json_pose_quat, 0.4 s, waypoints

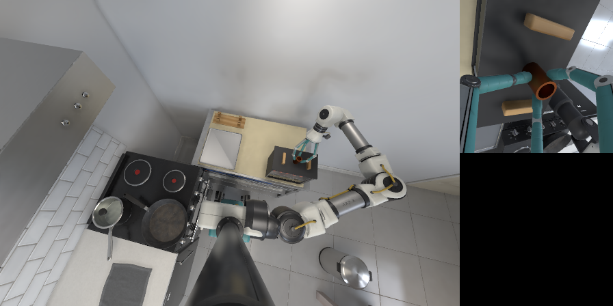R 384 -357 273, -47 15 -87, -83 26 49, 27, tips 0 -14 198, 19 13 199, -20 13 199. Camera 31 -3 1133, 36 6 -93, 14 -99 -1
{"arm": {"position": [0.384, -0.357, 0.273], "rotation": [0.151, 0.573, -0.779, -0.205], "gripper": 0.027, "thumb": [0.000, -0.014, 0.198], "index": [0.019, 0.013, 0.199], "middle": [-0.020, 0.013, 0.199]}}

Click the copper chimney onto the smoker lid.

{"arm": {"position": [0.384, -0.356, 0.272], "gripper": 0.033, "thumb": [0.000, -0.017, 0.198], "index": [0.021, 0.014, 0.199], "middle": [-0.021, 0.014, 0.199]}}
